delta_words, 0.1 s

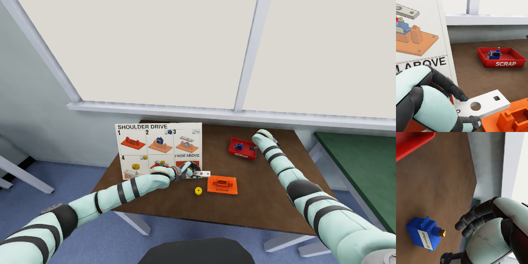R 448 604 477, 54 77 -35, 54 0 84, 35, tips 13 15 104, 18 63 105, 3 64 105. L 4 584 340, 74 67 -8, -11 0 -99, 13, tips 14 -21 104, 14 -56 106, 6 -38 53. Base. Camera 676, 0 68 74, 100 0 0

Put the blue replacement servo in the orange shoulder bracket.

R down 3 tipaway 0 close 1t500500500i500500500 L right 0 close 13t502480494i502520493m500500500
